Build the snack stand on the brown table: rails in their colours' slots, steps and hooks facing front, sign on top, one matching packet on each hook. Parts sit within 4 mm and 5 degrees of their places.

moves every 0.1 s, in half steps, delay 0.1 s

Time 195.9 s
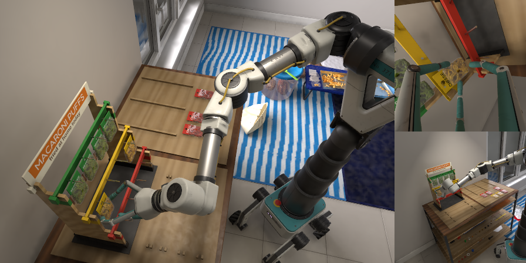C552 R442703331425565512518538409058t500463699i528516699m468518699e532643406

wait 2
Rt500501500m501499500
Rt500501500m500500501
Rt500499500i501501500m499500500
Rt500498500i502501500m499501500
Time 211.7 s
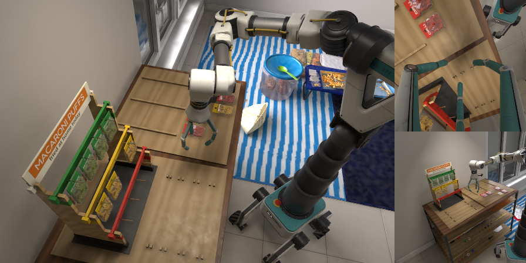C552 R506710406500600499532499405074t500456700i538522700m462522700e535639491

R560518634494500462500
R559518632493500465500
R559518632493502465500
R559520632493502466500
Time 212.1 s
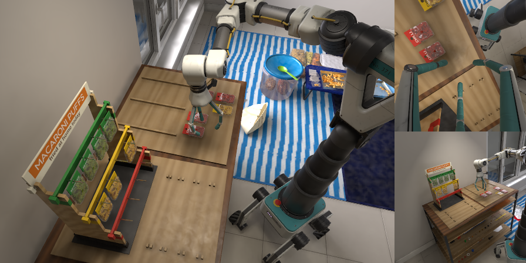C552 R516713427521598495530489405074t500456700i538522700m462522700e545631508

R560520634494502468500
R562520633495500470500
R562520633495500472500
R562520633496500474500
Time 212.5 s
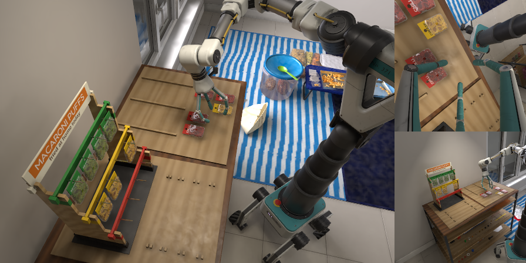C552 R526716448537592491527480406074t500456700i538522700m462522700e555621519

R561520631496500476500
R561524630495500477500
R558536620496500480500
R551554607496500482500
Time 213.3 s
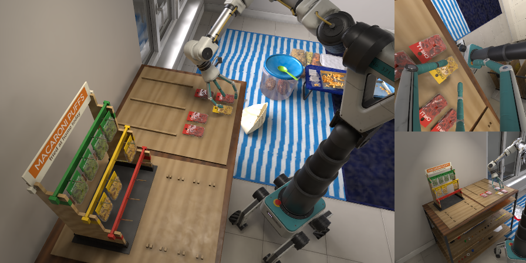C552 R543731481555582487522471407074t500456700i538522700m462522700e565611526

R506542506
hold
hold
hold
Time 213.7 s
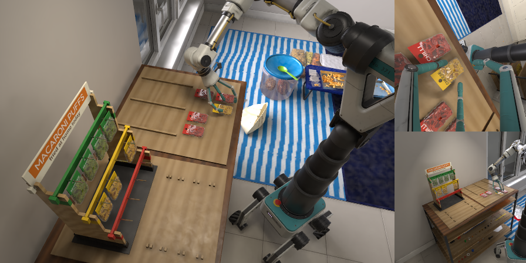C552 R543738483556582487521471407074t500456700i538522700m462522700e562615524

hold
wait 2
R502510499
R501524497t500503500i497498500m503499500
R501538497t500505500i495497500m505498500
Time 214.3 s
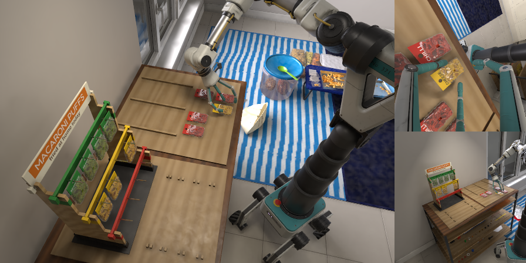C552 R543739483556582487521471407074t500456700i538522700m462522700e562615524

R501540497t500505500m505497500
R502528499t500505500i495497500m504497500
Rt500501500i499499500m501499500
Rt500503499i496497499m504497499
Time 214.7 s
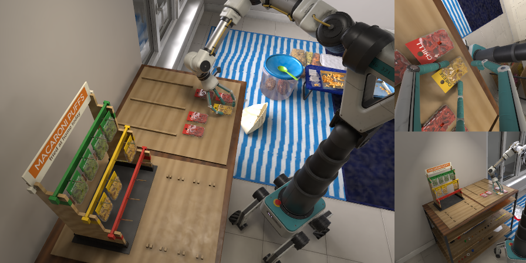C552 R543745482556582487521471407063t500462700i533519700m467519700e560619523

R504500499
Rt500503500i496498499m504496499
Rt500503500
hold
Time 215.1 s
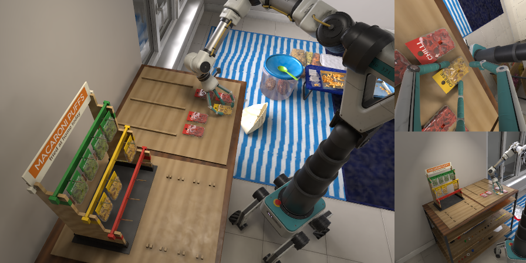C552 R543745482556582487521471407058t500463699i528516699m469519699e560619523

Rm502496500
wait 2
R504482499
R504460499
R501422496
R496390487501498502500
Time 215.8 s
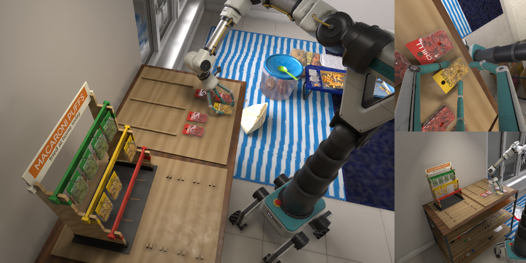C552 R543742482556582487521471407058t500463699i528516699m468519700e560618523

R483380459501498508500
R469388430502498512500
R455414399504500518500
R445438381505500522500
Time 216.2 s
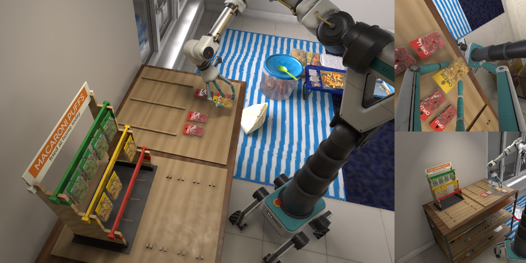C552 R540725476552585488523473407058t500463699i528516699m468519700e565610526

R439456369506500525500
R437464365505500528500
R437468363506500532500
R439468362507500534500
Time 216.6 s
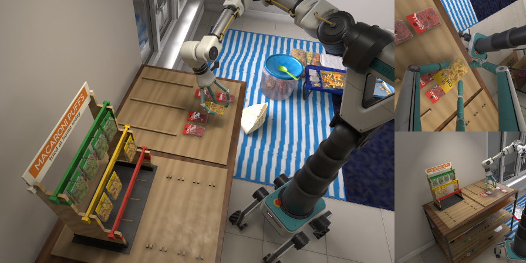C552 R529719456540591492527479406058t500463699i528516699m468519700e561615523

R439468362505500536500e445560453
R441466362506500538500e439556442
R441468362507500542500e436556432
R441468362508500544500
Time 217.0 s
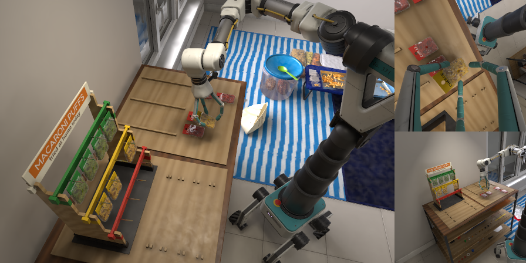C552 R518715435522597495530488405058t500463699i528516699m468519700e552625516

R441468362508500546500
R442468361509500548500
R442468361510500549500
R445470362510500551500
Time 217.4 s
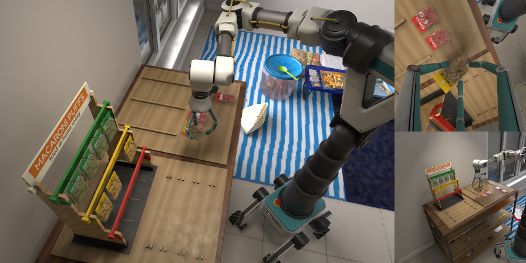C552 R507711414499600500532501405058t500463699i528516699m468519700e541635502

R444472365509500554500
R447474368509498554500
R449474374509498554500
R452476377511498553500
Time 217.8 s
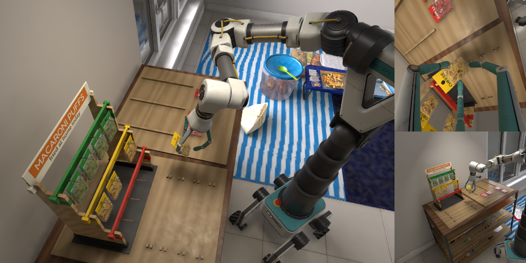C552 R496706394471596505530514406058t500463699i528516699m468519700e532644482

R454478383511500553500
R452480385511500553500
R448480391509500554500e487514382
R441484401508498552500
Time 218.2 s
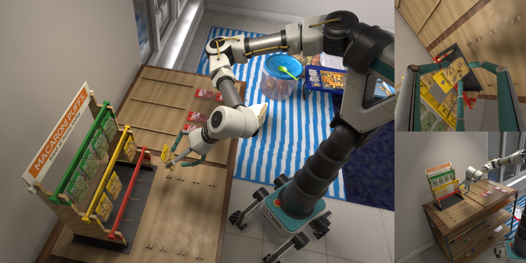C552 R486703375446584511524528407058t500463699i528516699m468519700e527650460

R425488425508498546500
R413494450507498535500
R405498478504498524500
R407502498502498514500
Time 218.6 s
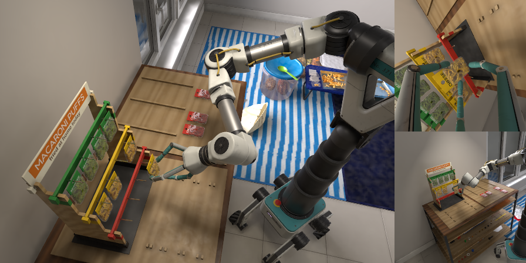C552 R473700364428568514517537409058t500463699i528516699m468519700e526651445

R421504509501500508500
R437502512500500506500
R460502507
hold
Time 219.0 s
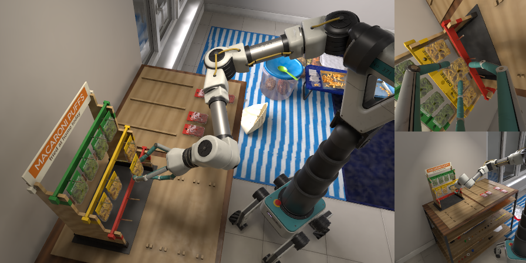C552 R460701365425565515515538409058t500463699i528516699m468519700e526650444

hold
R502496499
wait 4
R494498502
R485498505501500502500
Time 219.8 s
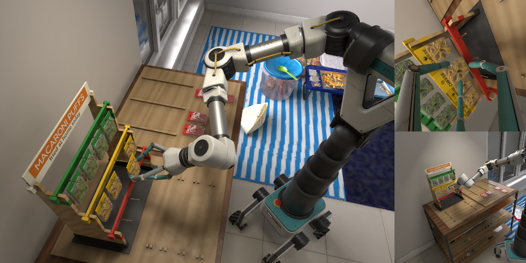C552 R458701365425564514515538409058t500463699i528516699m468519700e526650445

R473500507
R466502507
R463502508
R464504505
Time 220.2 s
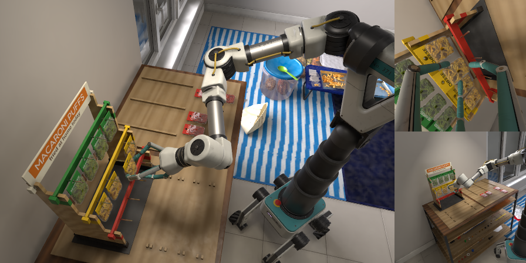C552 R454702366424564514515539409058t500463699i528516699m468519700e526650445

R472506505
R482508504
hold
hold
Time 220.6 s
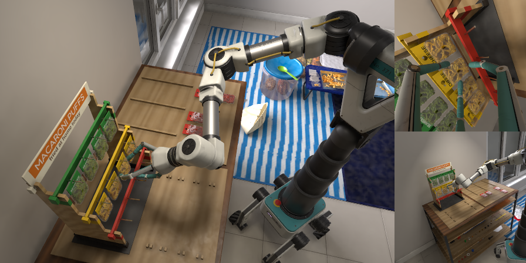C552 R449703367424564514515539409058t500463699i528516699m468519700e526650444

hold
hold
hold
hold
hold
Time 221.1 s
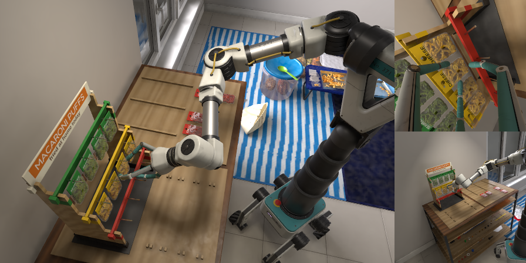C552 R448703367424564514515539409058t500463699i528516699m468518700e526650445

Rt500501500m502498500
Rt500501500m501500500
Rt500499500i501501500m499501500
Rt500498500i502501500m498501500
Rt500497500i503502500m498501500
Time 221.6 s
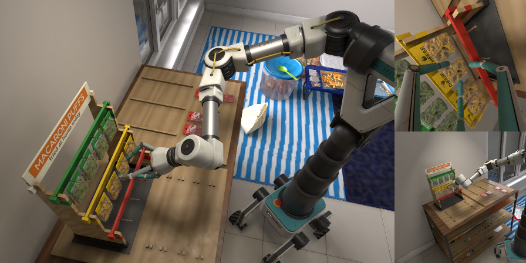C552 R448703367424564514515539409059t500463699i528516699m468519700e526650445

Rt500497500i503502500m497501500
Ri506503500m498501500
hold
hold
